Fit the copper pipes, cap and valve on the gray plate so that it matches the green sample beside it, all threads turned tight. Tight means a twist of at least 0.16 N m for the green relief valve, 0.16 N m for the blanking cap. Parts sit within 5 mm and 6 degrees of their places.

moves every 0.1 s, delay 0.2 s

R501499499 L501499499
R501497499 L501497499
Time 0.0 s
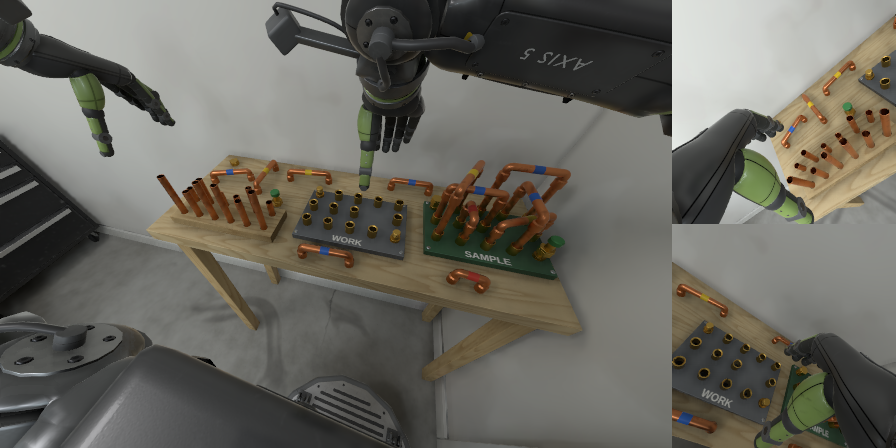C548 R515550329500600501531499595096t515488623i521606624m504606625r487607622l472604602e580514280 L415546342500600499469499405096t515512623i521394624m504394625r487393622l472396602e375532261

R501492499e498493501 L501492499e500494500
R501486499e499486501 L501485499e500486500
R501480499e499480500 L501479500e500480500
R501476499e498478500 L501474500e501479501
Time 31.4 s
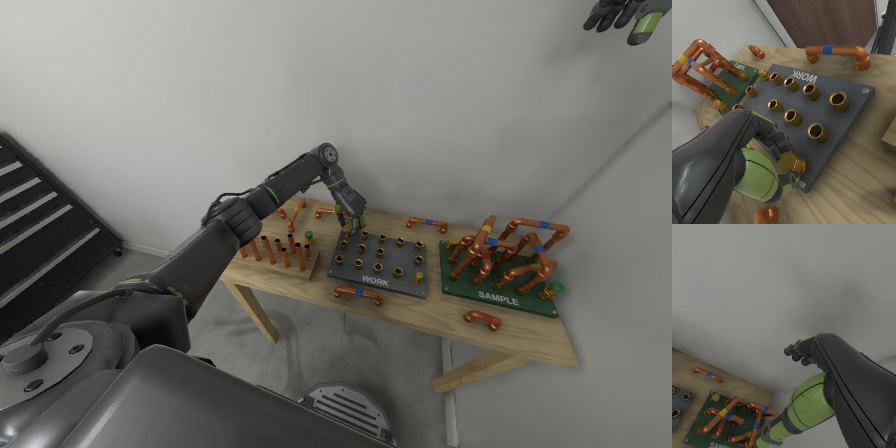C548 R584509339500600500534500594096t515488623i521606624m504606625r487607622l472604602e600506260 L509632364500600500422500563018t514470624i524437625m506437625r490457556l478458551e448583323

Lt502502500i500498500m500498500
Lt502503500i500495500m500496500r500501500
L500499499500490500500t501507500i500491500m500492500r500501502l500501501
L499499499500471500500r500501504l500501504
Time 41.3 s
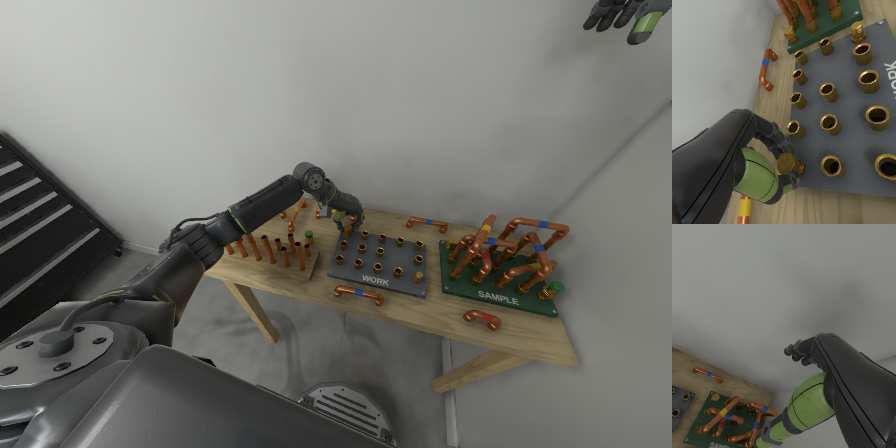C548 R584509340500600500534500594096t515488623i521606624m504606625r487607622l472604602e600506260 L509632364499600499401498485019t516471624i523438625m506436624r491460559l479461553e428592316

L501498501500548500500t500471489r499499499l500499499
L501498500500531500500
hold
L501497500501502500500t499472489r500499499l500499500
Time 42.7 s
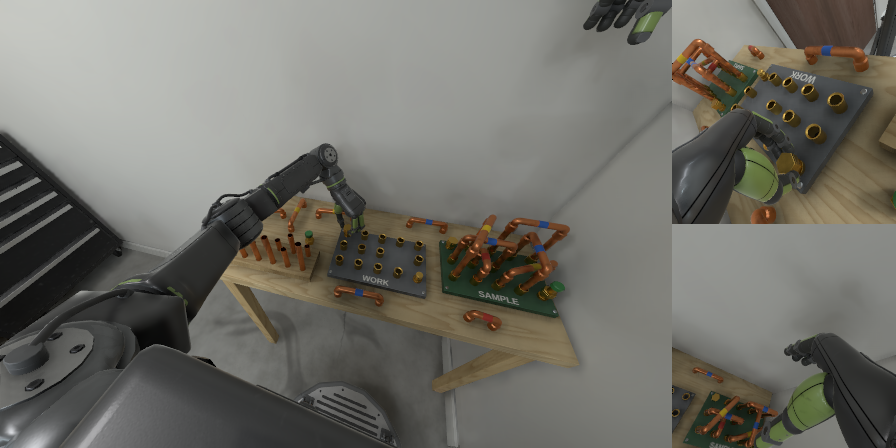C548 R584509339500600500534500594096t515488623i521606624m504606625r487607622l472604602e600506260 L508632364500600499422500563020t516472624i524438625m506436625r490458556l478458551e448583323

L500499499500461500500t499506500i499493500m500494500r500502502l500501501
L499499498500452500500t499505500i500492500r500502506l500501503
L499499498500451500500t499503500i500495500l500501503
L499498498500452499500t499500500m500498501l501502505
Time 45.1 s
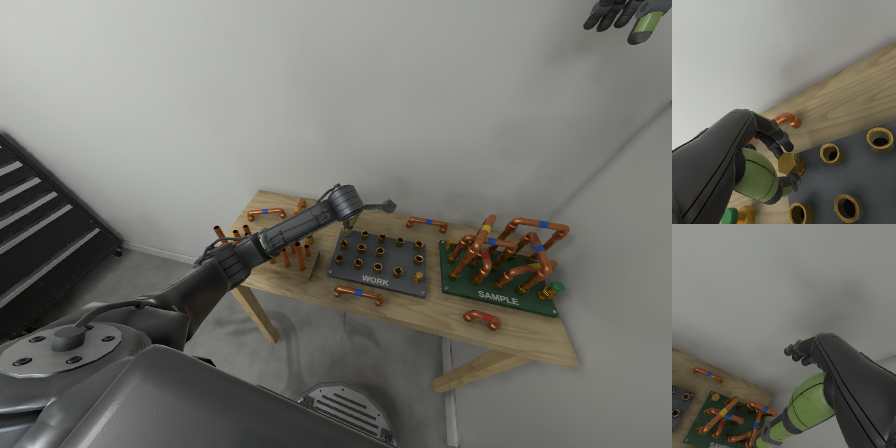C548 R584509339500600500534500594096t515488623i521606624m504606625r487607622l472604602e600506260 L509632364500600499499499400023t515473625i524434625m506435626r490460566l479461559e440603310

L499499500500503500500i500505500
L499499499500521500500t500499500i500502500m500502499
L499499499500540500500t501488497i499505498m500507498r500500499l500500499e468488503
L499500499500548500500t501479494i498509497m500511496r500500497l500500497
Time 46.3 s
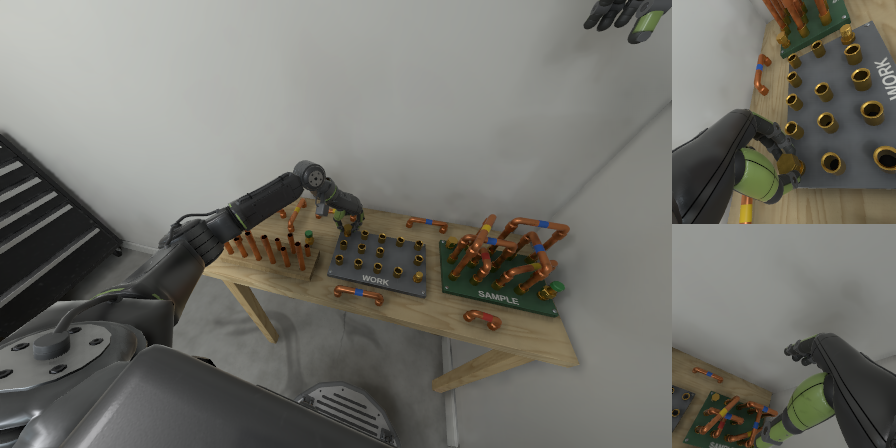C548 R584508340500600500534499594096t515488623i521606624m504606625r487607622l472604602e600506260 L509632364499600499400499502018t517471624i524439625m505437625r490460559l479460553e431590318

L500498501500548499500
L501498500500533500500t499471489r499499499l500499499
L501498500500514500500
hold
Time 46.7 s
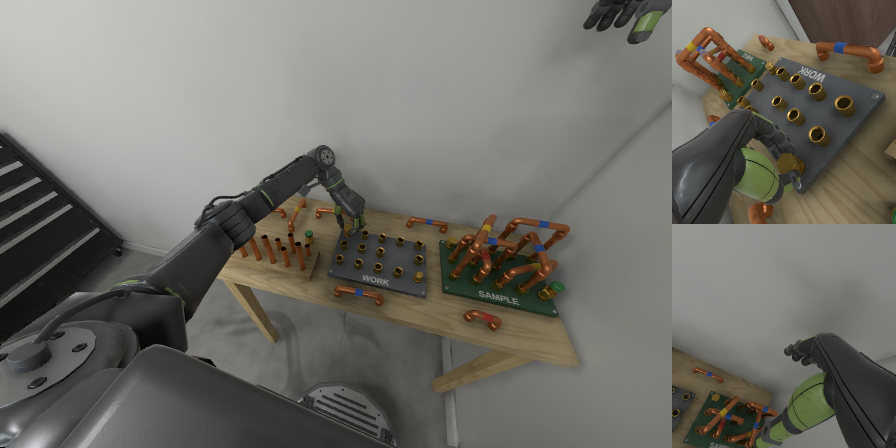C548 R584508340500600500534500594096t515488623i521606624m504606625r487607622l472604602e600506260 L509632364500600499419500559018t518471624i524439625m506437625r490459557l479460552e444584323

Lt498471489r500499499l500499499
L500499499
hold
hold
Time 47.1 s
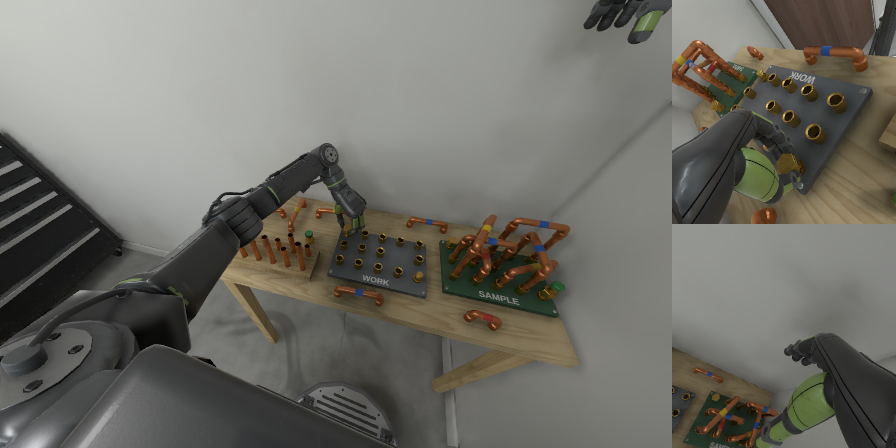C548 R584508339500600500534500594096t515488623i521606624m504606625r487607622l472604602e600506260 L509632364500600499423500564018t517471624i524439625m506437625r490458556l478459551e448583323

hold
Lt498473490i498512496m500514494
L501498500t499486496i499506498m500507497
L502498501t500501500i500499500m499500500
Lt500502500i500498500m500498500
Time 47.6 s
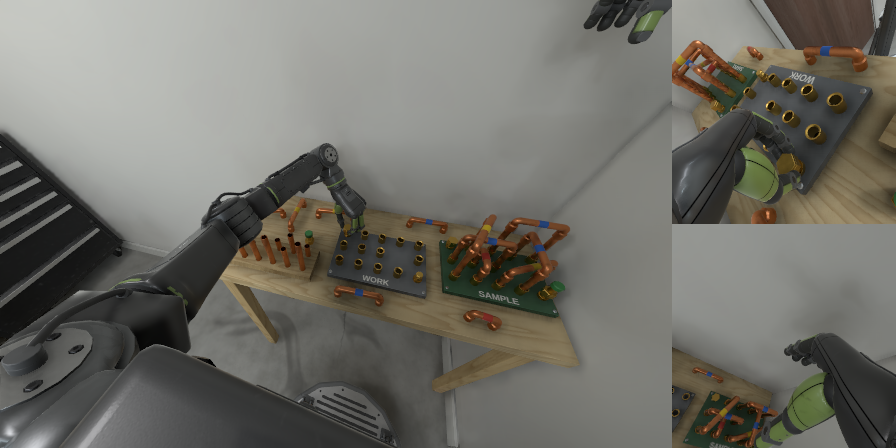C548 R584508339500600500534500594096t515488623i521606624m504606625r487607622l472604602e600506260 L508632364500600499423500564018t516471624i524439625m506437625r490458556l478458551e448583323

L501498500501497500500t500504500i500496500m500496500
L500499499501479500500t499507500i500491500m500491500r500501502l500501502
L500499499500461500500t498507500i499490500m500493500r500501504l500501503
L498499499500453500500t498504500i499494500l501502506
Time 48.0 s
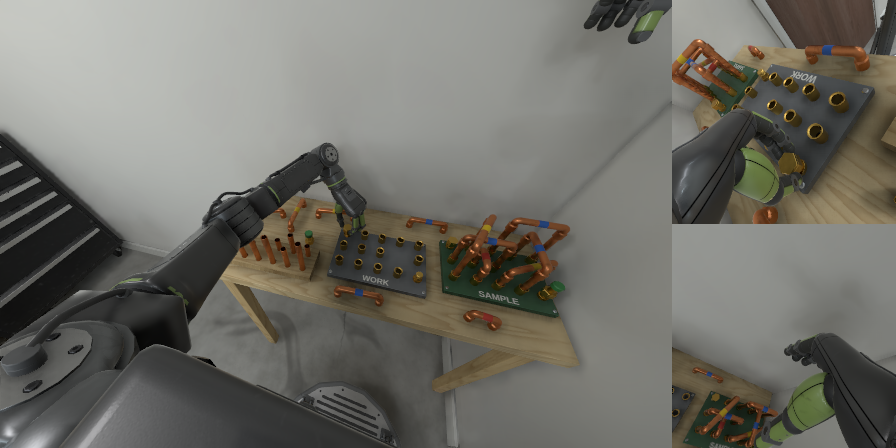C548 R584509339500600500534500594096t515488623i521606624m504606625r487607622l472604602e600506260 L509632364500600500422500562024t517475624i524436625m506435625r490458556l478458551e448583323

L498498498500451500500t499500500r500501506l500501504
L499499498500451499500i500501500l500500502
L501499498500453499500r500501505l500500502
L502499498500453499500r500500502e493516487
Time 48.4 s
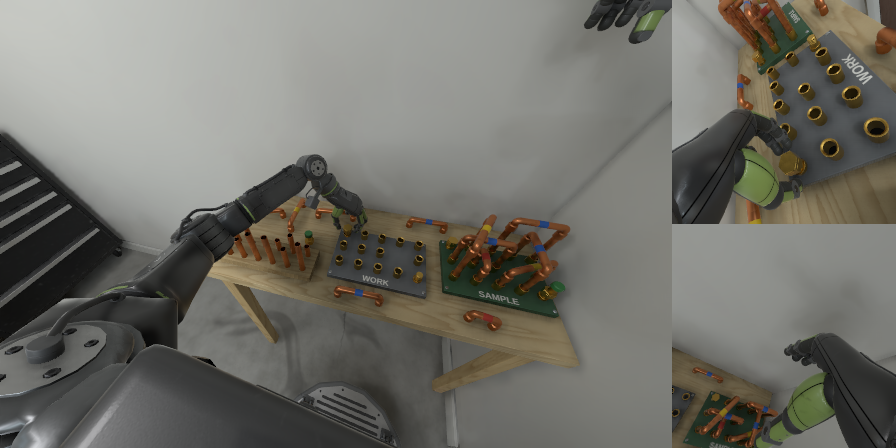C548 R584508339500600500534500594096t515488623i521606624m504606625r487607622l472604602e600506260 L509632364499600500400499492038t516480624i523427625m506428625r490459562l478460556e428591315

L501499499500451500500r500500502
L500499499500450500500t499499500l501500501
L500499499500451500500l501500501
L500499499500451500500
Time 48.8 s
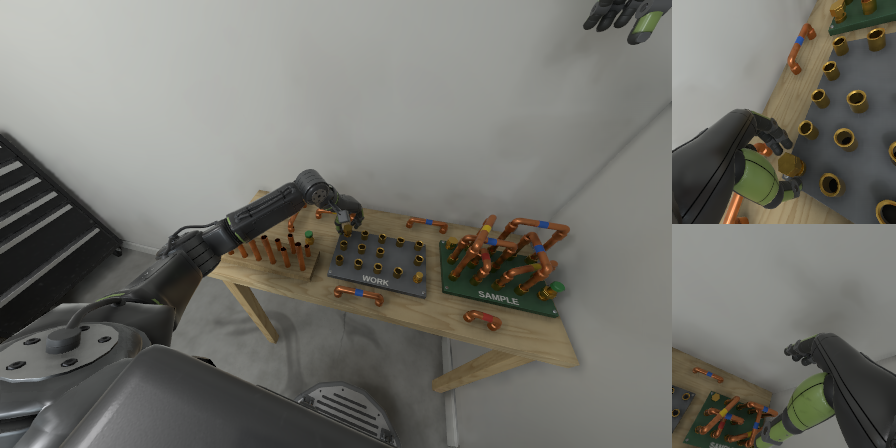C548 R584509339500600500534500594096t515488623i521606624m504606625r487607622l472604602e600506260 L509632364499600499424499435037t516479624i524428625m506428625r490460566l478460558e426597311

L500500500500452501500l500501501
L500499499500468501500
L500499499500488501500l500500501
hold
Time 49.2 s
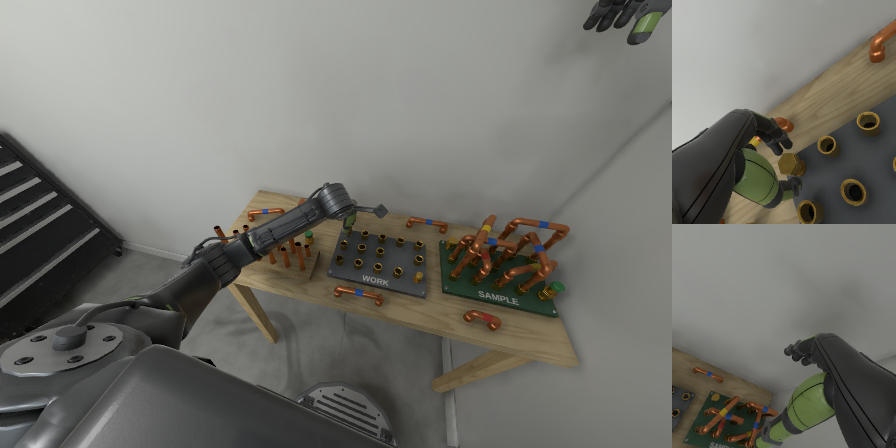C548 R584509339500600500534500594096t515488623i521606624m504606625r487607622l472604602e600506260 L509632364500600499493499400036t515479624i524428625m506428625r490460566l479461559e439604310

hold
hold
hold
L500499498t500495500i500504500m501505500
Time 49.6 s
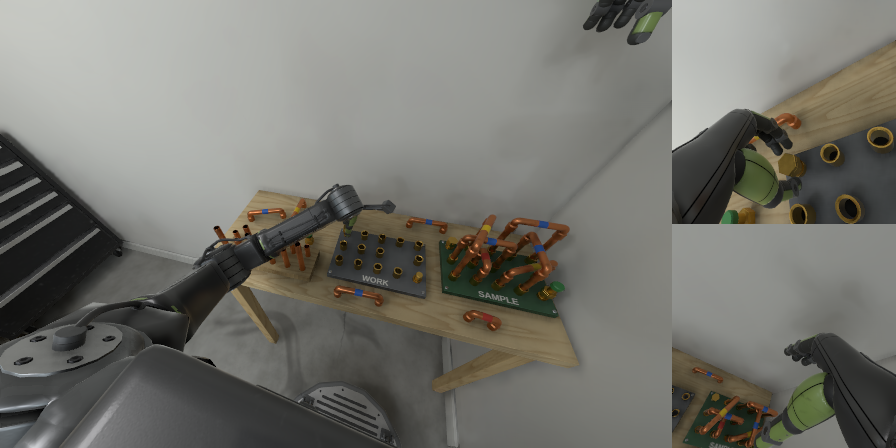C548 R584509339500600500534500594096t515488623i521606624m504606625r487607622l472604602e600506260 L509632364500600499498499400036t515479624i524428625m506428625r490460566l479461560e440604310

hold
Lt500495500i500505500m500505500
Lt500496500i500504500m500505500
Lt500496500i500505500m500505500
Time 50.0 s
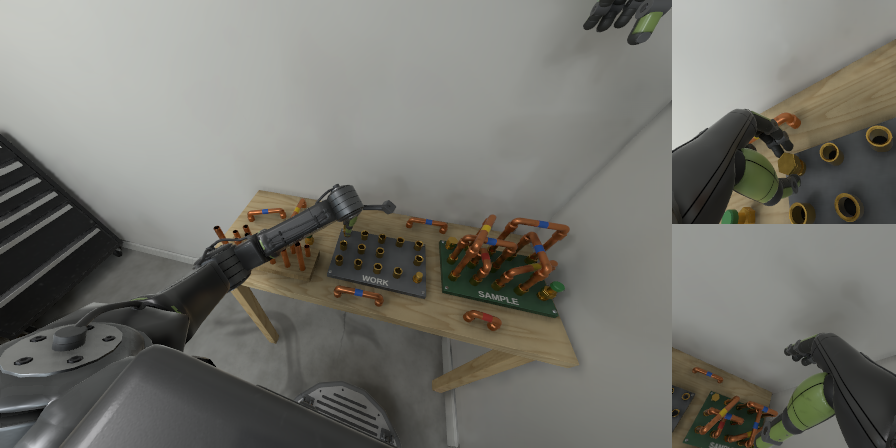C548 R584509339500600500534500594096t515488623i521606624m504606625r487607622l472604602e600506260 L509632364499600499497499400028t515474624i524431625m507432625r490460566l479461560e440604310

Lt500501500i500505500m500505500
Li500505500m500500499
L500499499500503500500t501488497i499504499m500505498r500500499l500500499
L500499498500520500500t502475492i498508496m499510495r500500497l501500497
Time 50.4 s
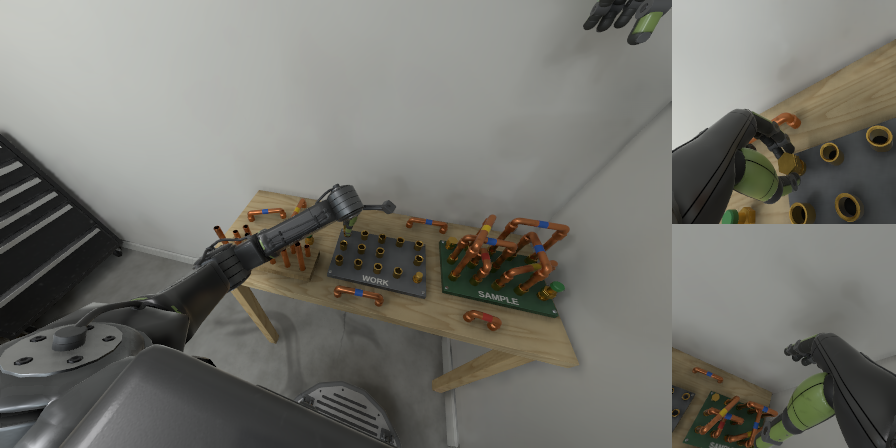C548 R584509339500600500534500594096t515488623i521606624m504606625r487607622l472604602e600506260 L509632364499600499497499400023t515474625i524436626m506436626r490460566l479461560e440604310

L499499498500539500500t502475492i498509497m499511496
L499499499500548500500t501479493i499508497r500500497l501499497
L499498500500549500500t501477492i499510497m500513495r500500497
L499498500500548499500t501474490i499512496m500514494r500500497l500500498
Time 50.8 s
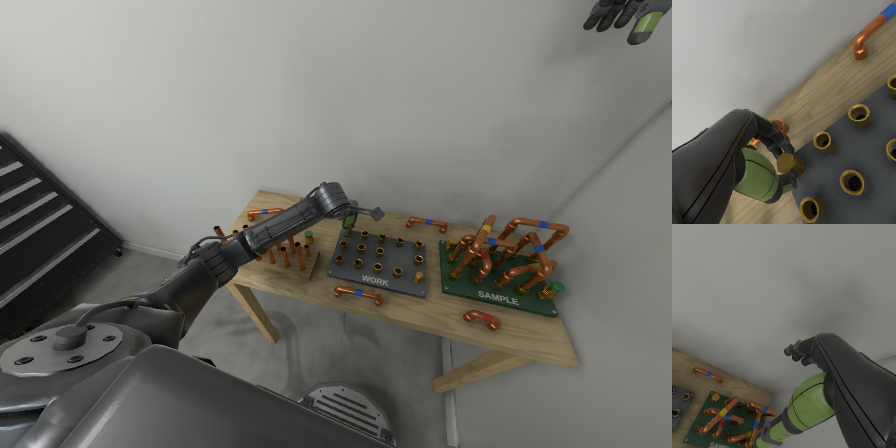C548 R584509339500600500534500594096t515488623i521606624m504606625r487607622l472604602e600506260 L509632364499600499451499413019t516470624i523437625m506436625r490460563l479460557e430600310

L499498500500548499500t501471488i498513495m500515493r500500497l500500498
L500498500500548499500r500500497l500500498
L500498500500548500500i498512496l500499498
L500498500500549500500m499515494r500499497l500499498
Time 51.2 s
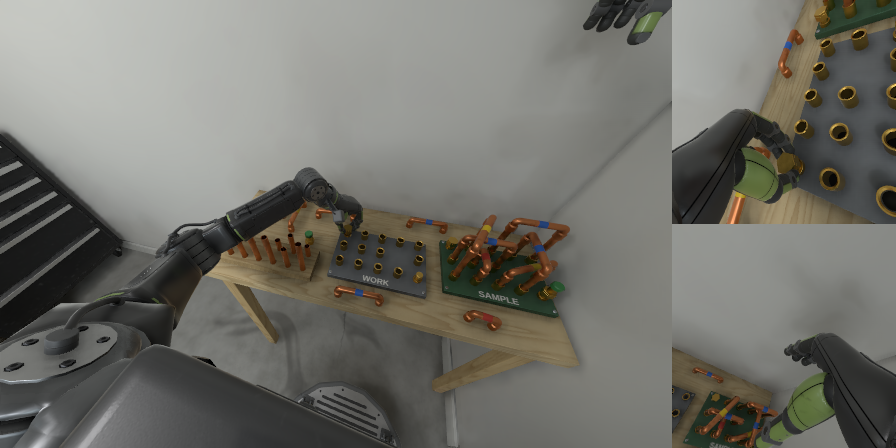C548 R584509339500600500534500594096t515488623i521606624m504606625r487607622l472604602e600506260 L509632364499600499409499459018t516470624i524438625m506436625r490460560l479460554e425595313

L501498500499550500500
L501498500499550499500
L501498500500548499500r500499499l500499499
L502498499500531500500
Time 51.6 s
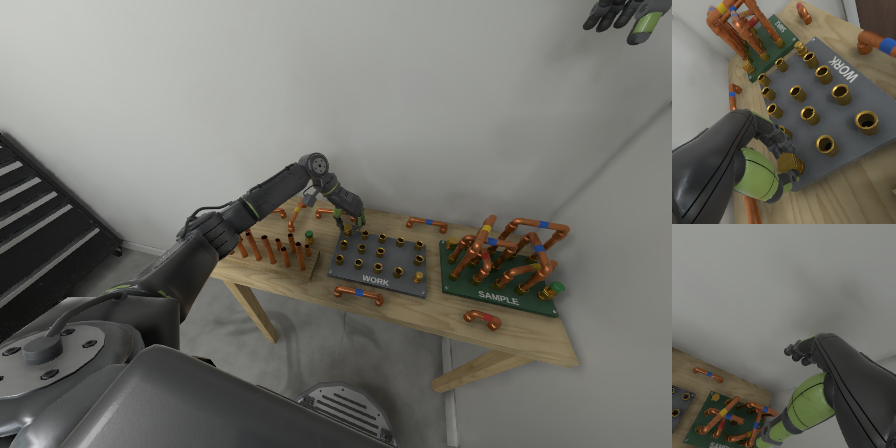C548 R584509339500600500534500594096t515488623i521606624m504606625r487607622l472604602e600506260 L509632364499600499405499531018t517470624i524438625m506436625r490459557l478459552e435589319

L502497499500512500500
Lt499472488r499499499
hold
L500499499
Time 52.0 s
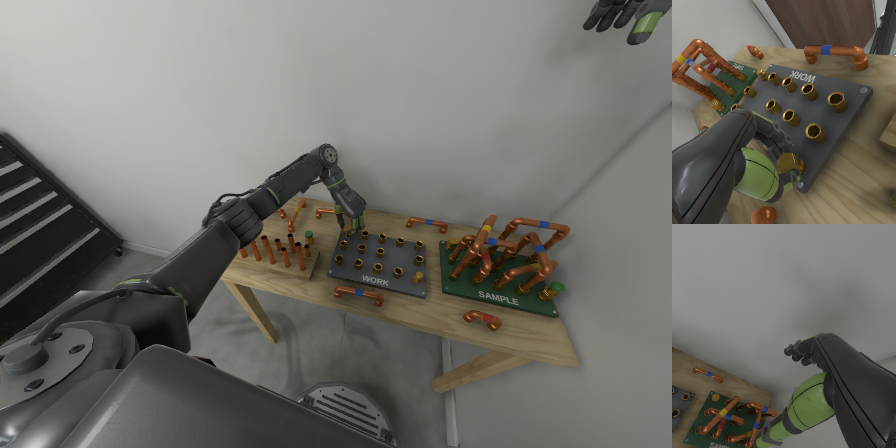C548 R584509339500600500534500594096t515488623i521606624m504606625r487607622l472604602e600506260 L508632364500600499423500564018t518470624i524438625m506436625r490458556l478458551e448583323

Lt498472488r500499500
hold
hold
L501498499t498474490i498511496m500514494
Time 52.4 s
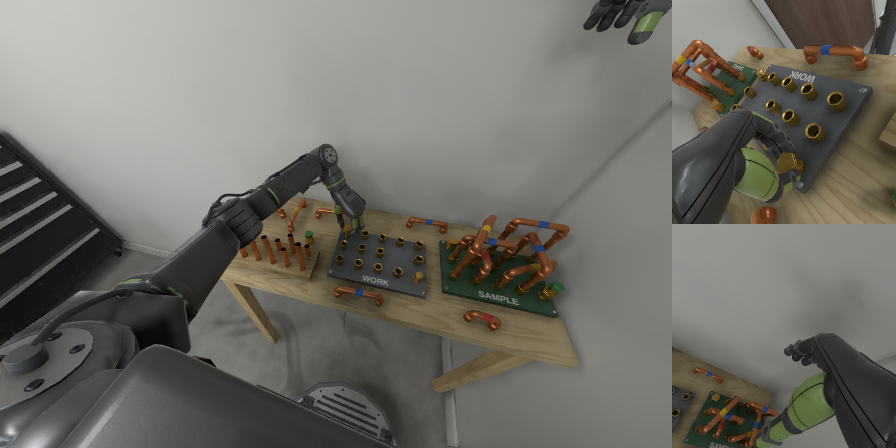C548 R584509339500600500534500594096t515488623i521606624m504606625r487607622l472604602e600506260 L508632364500600499423500564018t517470624i524438625m506436625r490457556l478458551e448583323

L502498499t499488497i499505499m500506498
Lt500501500i500499500m499500500
L502498499500496501500t500502500i500497500m499497500
L502498499500479501500t500503500i500495500m500496500
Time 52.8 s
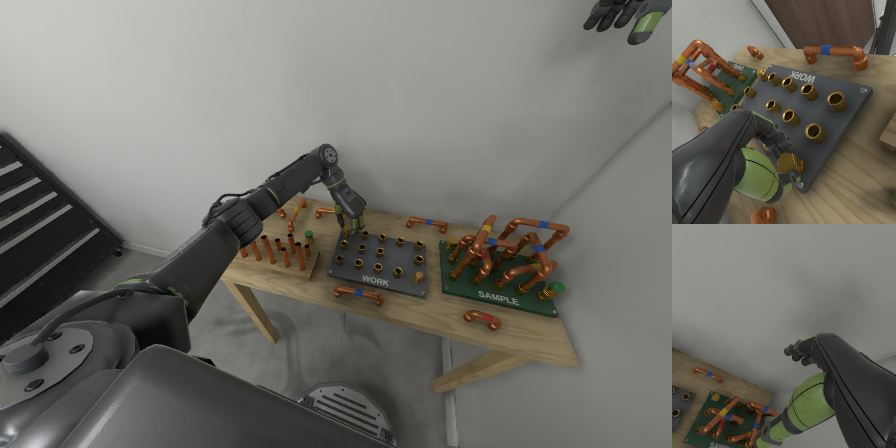C548 R584509339500600500534500594096t515488623i521606624m504606625r487607622l472604602e600506260 L509632364500600499423500564019t517471624i524437625m506436625r490457556l478458551e448583323

L500499499500461500500t499506500i500492500m501492500r500501502l500501501
L499499498501453500500t498506500i499492500r500500504l501502505
L498498498501451500500i500496500r500501504l500501503
L499498498500452499500t499501500i500499500m500499500r500502506l501501505
